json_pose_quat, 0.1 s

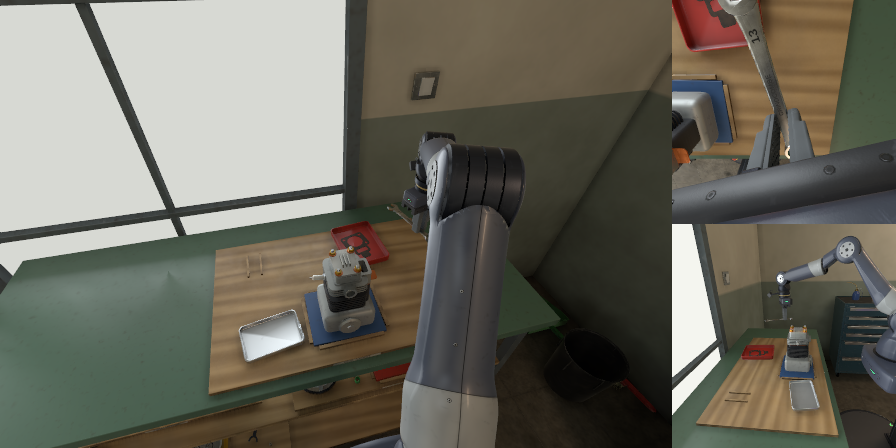R 581 -232 205, -1 1 -100, 28 -96 -1, 12. Base. Camera 24 132 758, 73 -18 -66, -24 -97 0
{"arm": {"position": [0.581, -0.232, 0.205], "rotation": [0.005, -0.990, -0.144, 0.006], "gripper": 0.012}, "base": [0.000, 0.000, 0.000]}

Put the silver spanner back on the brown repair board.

{"arm": {"position": [0.624, -0.252, 0.167], "rotation": [-0.001, -0.995, -0.098, 0.004], "gripper": 0.000}}
